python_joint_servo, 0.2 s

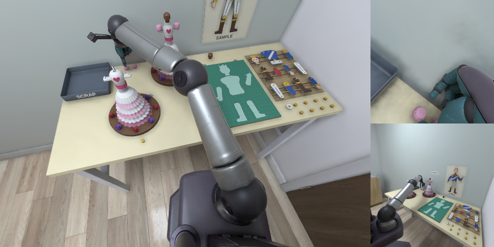R joints -29 63 37 30 -45 56 29, 665 487 52, -4 9 -100, 92 39 0, 23, tips 15 20 124, 15 74 125, 6 43 74, -10 40 66, -22 39 59. Torso joints 436. Base. Camera 10 158 546, 52 2 -86, 3 -100 0
arm.servo_j([-0.507, 1.105, 0.653, 0.530, -0.782, 0.974, 0.513])
arm.gripper.move(0.023)
arm.move_thumb(0.015, 0.020, 0.124)
arm.move_index(0.015, 0.074, 0.125)
arm.move_middle(0.006, 0.043, 0.074)
arm.move_ring(-0.010, 0.040, 0.066)
arm.move_little(-0.022, 0.039, 0.059)
torso.move(0.436)
base.move(0.000, 0.000, 0.000)

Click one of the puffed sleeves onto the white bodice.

arm.servo_j([-0.499, 1.110, 0.643, 0.567, -0.787, 0.938, 0.532])
arm.move_little(-0.021, 0.039, 0.059)
